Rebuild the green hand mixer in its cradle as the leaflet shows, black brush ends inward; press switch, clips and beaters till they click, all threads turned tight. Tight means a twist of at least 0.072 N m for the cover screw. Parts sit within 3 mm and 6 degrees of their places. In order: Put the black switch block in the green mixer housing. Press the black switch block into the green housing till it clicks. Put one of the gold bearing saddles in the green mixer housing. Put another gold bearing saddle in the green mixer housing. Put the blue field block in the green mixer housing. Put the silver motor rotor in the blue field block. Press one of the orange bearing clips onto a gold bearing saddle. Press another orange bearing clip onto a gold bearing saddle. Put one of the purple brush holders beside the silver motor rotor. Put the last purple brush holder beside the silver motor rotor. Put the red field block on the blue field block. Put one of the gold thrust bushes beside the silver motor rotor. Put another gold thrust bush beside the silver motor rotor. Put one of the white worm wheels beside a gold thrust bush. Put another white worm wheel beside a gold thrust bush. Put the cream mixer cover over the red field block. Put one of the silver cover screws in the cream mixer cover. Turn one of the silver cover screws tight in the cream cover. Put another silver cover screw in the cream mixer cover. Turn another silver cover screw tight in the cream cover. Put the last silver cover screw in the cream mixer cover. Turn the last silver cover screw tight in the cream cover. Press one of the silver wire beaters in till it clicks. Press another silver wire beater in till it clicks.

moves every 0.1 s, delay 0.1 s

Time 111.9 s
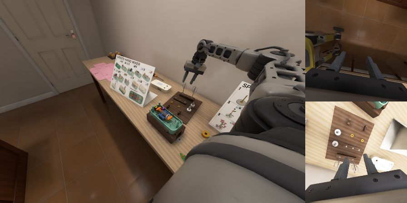C542 R559587393483599499402483508041e588530325 L416552253500600500437500577059e401479185 E460542

R537506489482468486500
R532505491485473488500
R521503494490482492500
hold
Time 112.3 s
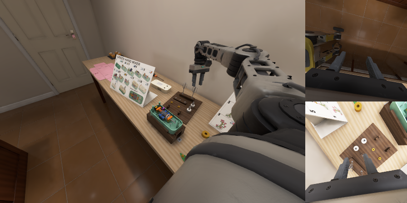C542 R574589389509595471406498465041e575531333 L416552253500600500437500577059e401479185 E460542

hold
hold
hold
B502500500
B506500500
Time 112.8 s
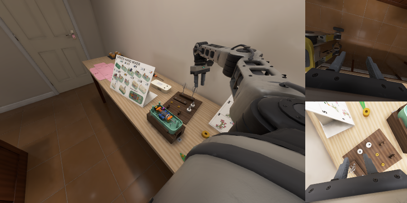C542 R576589388514594469409500459041e574531334 L416552253500600500437500577059e401479185 E460542

B512500500
B518500500
B524500500
B529500500
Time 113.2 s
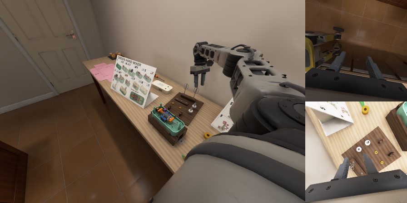C542 R576589388514594469409500459041e573531334 L416552253500600500437500577059e401479185 E460542

B534500500
B539500500
B544500500
B548500500
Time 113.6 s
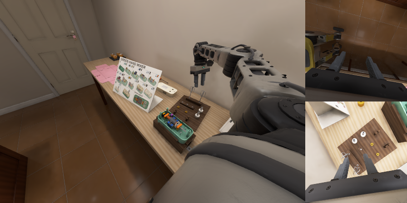C542 R576589388514594469409500459041e573531334 L416552253500600500437500577059e401479185 E460542

B553500500
B557500500
B560500500
B563500500
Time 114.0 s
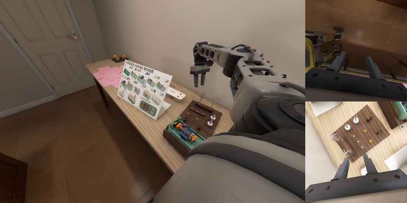C542 R576589388514594469409500459041e573531334 L416552253500600500437500577059e401479185 E460542

B566500500
B569500500
B571500500
B572500500
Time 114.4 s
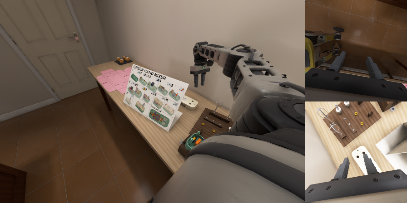C542 R576589388514594469409500459041e574531334 L416552253500600500437500577059e401479185 E460542

B573500499
B574500499
B575500500
B575500500
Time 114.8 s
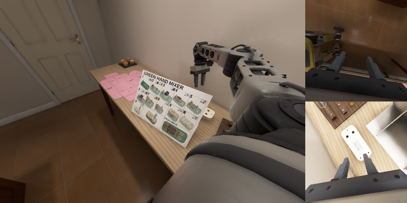C542 R576589388514594469409500459041e574531334 L416552253500600500437500577059e401479185 E460542

B574500500
B572500500
B571500500
B569500500
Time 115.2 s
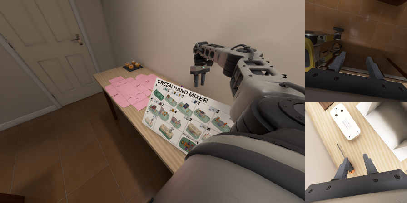C542 R576589388514594469409500459041e574531334 L416552253500600500437500577059e401479185 E460542

B567500500
B564500500
B561500500
B558500500
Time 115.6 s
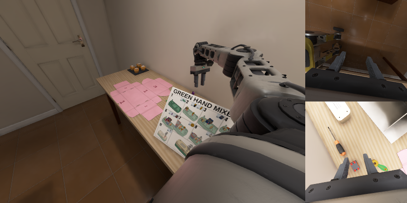C542 R576589388514594469409500459041e574531334 L416552253500600500437500577059e401479185 E460542

B554500500
B550500500
B545500500
B540500500
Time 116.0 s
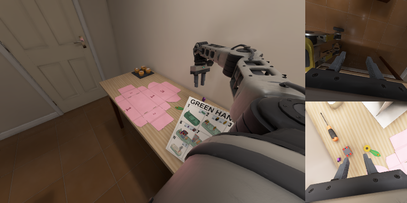C542 R576589388514594469409500459041e574531333 L416552253500600500437500577059e402479185 E460542

B535500500
B531500500
B525500500
B519500500
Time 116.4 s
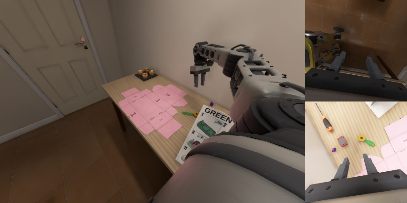C542 R576589388514594469409500459041e574531334 L416552253500600500437500577059e401479185 E460542

B514500500
B508500500
hold
hold
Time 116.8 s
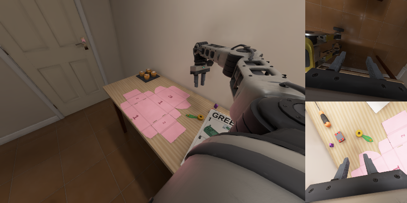C542 R576589388514594469409500459041e574531333 L416552253500600500437500577059e402479184 E460542

R516504497500486500500
R531510496500471500500
R542513494500461500500
R546514494500456500500
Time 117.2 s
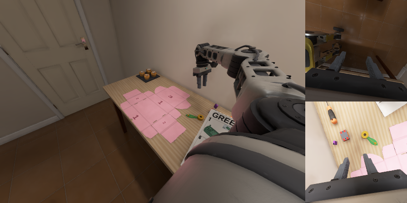C542 R582591387520594472419500441041e578531331 L416552253500600500437500577059e402479185 E460542

R548515494500454500500
R548515495500453500500
R547515495500453500500
R543517495500456500500
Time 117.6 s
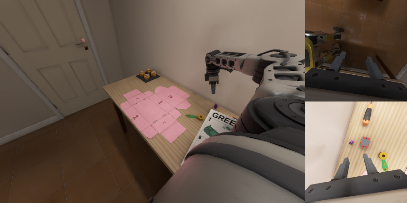C542 R603598385533594491474500403041e594531320 L416552253500600500437500577059e401479185 E460542

R532527496500467500500
R519538498500480500500
R508537500500491500500
R502529500
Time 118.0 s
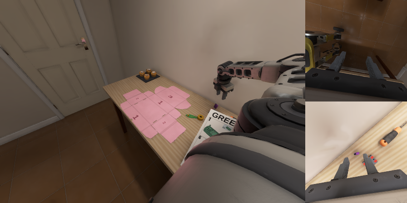C542 R617609383534594508523500403041e600530312 L416552253500600500437500577059e401479185 E460542

R500516500
hold
hold
hold
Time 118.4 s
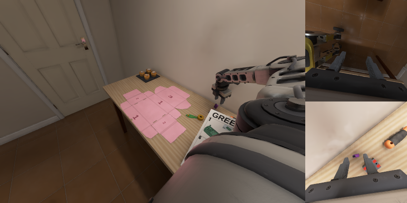C542 R617617383533594509525500403041e598531315 L416552253500600500437500577059e401479185 E460542

hold
hold
R499500500
hold
R499500501
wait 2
R500509500500501500500
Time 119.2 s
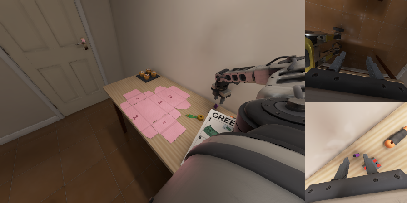C542 R617617383533594509525500403041e598531315 L416552253500600500437500577059e401479185 E460542

R499519500
R499523501500502500500
R500521501
R502517501500501500500
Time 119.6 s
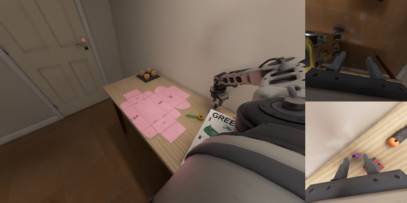C542 R617624383533594508524500403041e595533318 L416552253500600500437500577059e401479185 E460542

R503514501
R504512501
R504511501
hold
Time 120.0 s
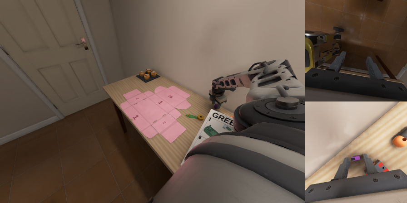C542 R618630384534594507523500403041e591537322 L416552253500600500437500577059e401479185 E460542

R500502500
R500500500
R500500500500500500460
hold
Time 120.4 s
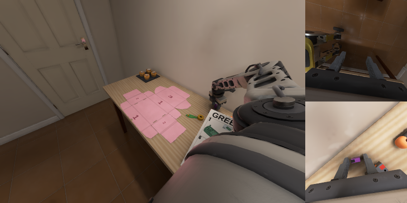C542 R619632384534594508523500403041e590538322 L416552253500600500437500577059e401479185 E460542

hold
hold
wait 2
R500488500
R500475500
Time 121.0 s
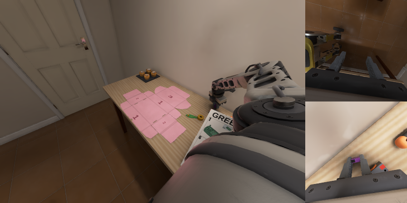C542 R618631384534594507523500403022e590538322 L416552253500600500437500577059e401479185 E460542

R501466499
R497464499
R482469500
R465477500
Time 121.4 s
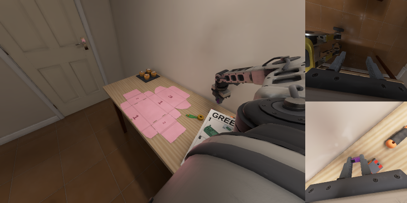C542 R617617384533594508523500403022e597532317 L416552253500600500437500577059e401479185 E460542

R452487499
R447497499
R451511499
R460522499
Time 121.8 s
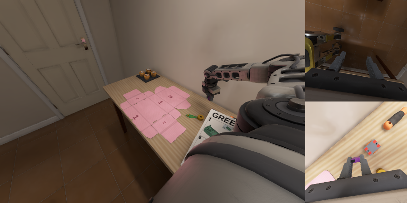C542 R597613384534594508523500403022e597531316 L416552253500600500437500577059e401479185 E460542

R477530499
R492533499e486506514
R500531500
R500524501
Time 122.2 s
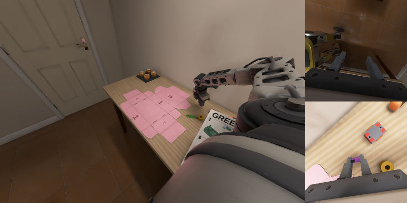C542 R589626383534594507523500403022e591535322 L416552253500600500437500577059e401480185 E460542

R501516500
R501507500
R500503500
hold
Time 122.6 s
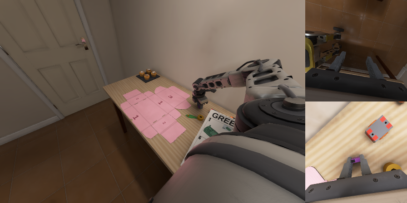C542 R589632383534594508523500403022e588537324 L416552253500600500437500577059e401480185 E460542

hold
R500500500
hold
hold
R500500500500500500515
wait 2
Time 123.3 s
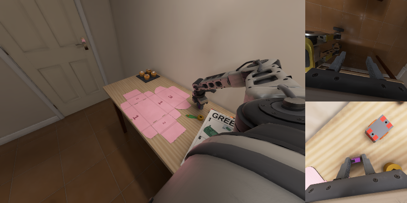C542 R589632383534594508523500403037e588537325 L416552253500600500437500577059e401480185 E460542

hold
R499495500
R496488499
R495480499
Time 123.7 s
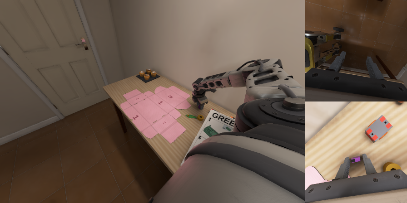C542 R588631383534594508523500403037e588537324 L416552253500600500437500577059e401480185 E460542

R496473499
R498470499
R499471499
R499478500
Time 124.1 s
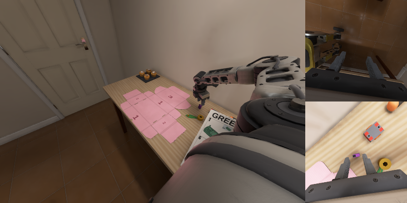C542 R587619383533594508523500403037e592533321 L416552253500600500437500577059e401480185 E460542

R499490500
R500498500
hold
hold
R501500499502514503497
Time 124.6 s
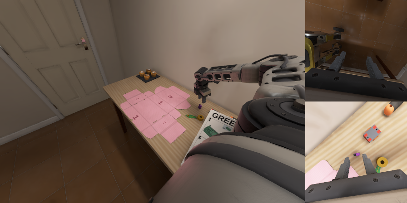C542 R587615383534594508523500403037e594532319 L416552253500600500437500577059e401480185 E460542

R501500498504527506500
R502500498505536508500
R502500498505540509500
R502500498505542509500
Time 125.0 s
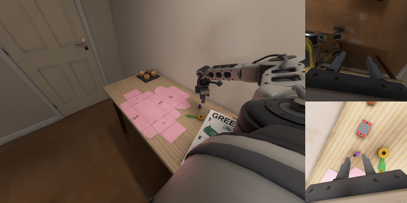C542 R587615382526596501481506402034e594532319 L416552253500600500437500577059e401480185 E460542

R501500498505542509500
R502500498506542509500
R502499499506542509500
R502499500506542509500
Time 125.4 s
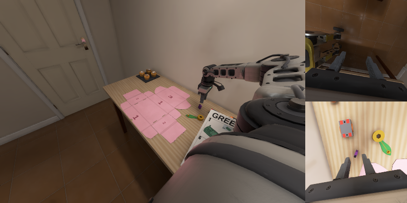C542 R588615381512599497426506433034e595532319 L416552253500600500437500577059e401480185 E460542

R501501500505540508500
R501510500503528506500
R501519500502514503500
R501515500
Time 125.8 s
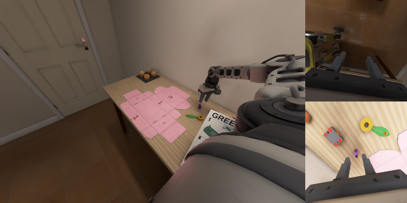C542 R589618381500600500403500476034e597531317 L416552253500600500437500577059e401480185 E460542

hold
R500500500500500500500
hold
R500502500
R500510500
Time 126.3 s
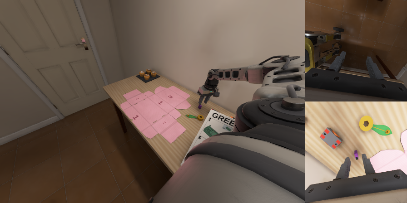C542 R589620381500600500402500478034e596532318 L416552253500600500437500577059e401480185 E460542

R500518500500499500500
R500520500
R500516500
R500509500
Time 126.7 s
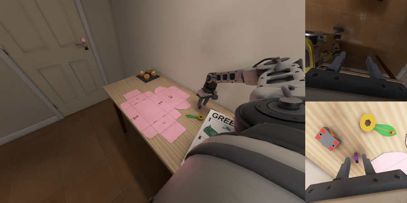C542 R589626381500600500403500477034e593534320 L416552253500600500437500577059e401480185 E460542

hold
hold
R500500500500500500466
hold
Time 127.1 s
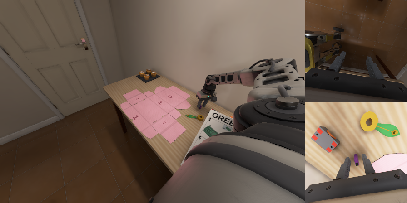C542 R589629381500600500403500477034e592535321 L416552253500600500437500577059e401480185 E460542

hold
hold
hold
hold
R500486500
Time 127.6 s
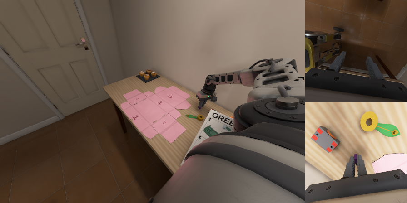C542 R589629381500600500403500477009e592535321 L416552253500600500437500577059e401480185 E460542

R500471499
R498458498500499500500
R491452496500497500500
R475457490500493500500
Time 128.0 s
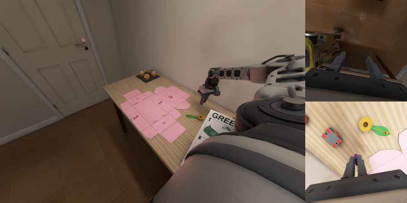C542 R588615381500600501403500476009e597531316 L416552253500600500437500577059e401480185 E460542

R459466482499488500500
R450472478499485500500
R448474477499484500500
R448475477499484500500
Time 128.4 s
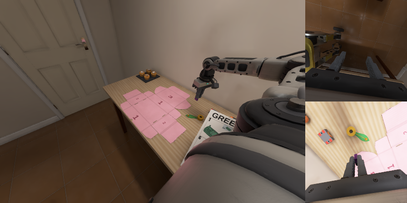C542 R570600373500600500409500459009e601528311 L416552253500600500437500577059e401480185 E460542

R447475477500485501500
R447474477500485501500
R448474477499484500500
R448475478499484500500
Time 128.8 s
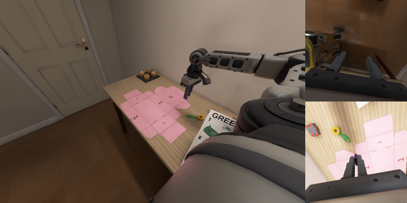C542 R548589363500600501421500439009e600528312 L416552253500600500437500577059e401479185 E460542

R448475478499484500500
R448474477500485500500
R448474477500485500500e471499526 Le500500500
R448475477499484501500
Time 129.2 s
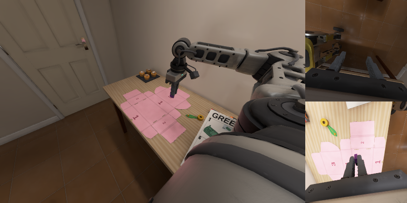C542 R525578354500600501437501422009e592530322 L416552253500600500437500577059e401479185 E460542

R448474478499484501500
R448475478500485500500
R448474478500485500500
R448474477500484500500
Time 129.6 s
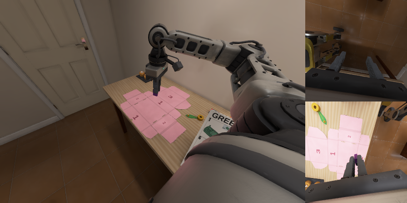C542 R503567344500600500457500410009e575528333 L416552253500600500437500577059e401479185 E460542

R448475477500484500500e447485515
R448475477500485501500e450476509
R450476478500485501500e453469503
R459480482500487500500e460474499
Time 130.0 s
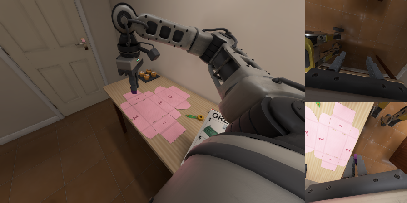C542 R480556334500600500479500402009e552522340 L416552253500600500437500577059e401479185 E460542

R471485487500491500500
R485492494
R495497499
hold
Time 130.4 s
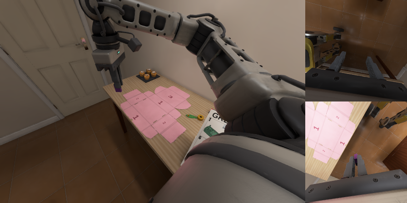C542 R470550330500600500490500400009e539514339 L416552253500600500437500577059e401479185 E460542

hold
hold
R500500500500499500500
B501500499
B501500496
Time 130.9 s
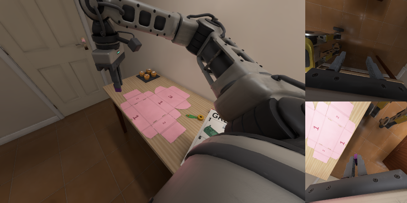C542 R469550330500600500491500400009e538514339 L416552253500600500437500577059e401479185 E460542

B500500491
B499500485
B500500480
B500500476
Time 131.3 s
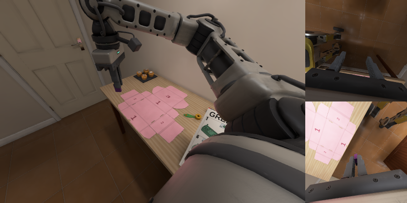C542 R469550330500600500491500400009e538514340 L416552253500600500437500577059e402479184 E460542

R501501501 B500500471
R501500500 B500500466
B500500462
R500500500 L500500501 B500500458
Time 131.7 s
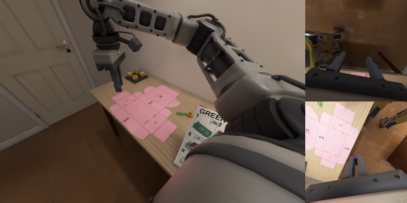C542 R470550330500600500491500400009e537514340 L416552253500600500437500577059e402479183 E460542

B500500453
R501500500500501500500 B500500449
B500500445
B500500441
